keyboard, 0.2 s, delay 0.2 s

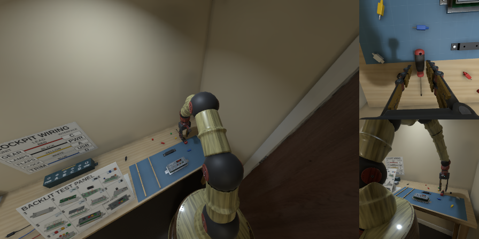R 41 861 648, -1 100 0, -88 0 -48, 42. Base. Camera 1771, 0 71 71, 100 0 0

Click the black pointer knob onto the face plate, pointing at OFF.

> d18 r3 w32 e21
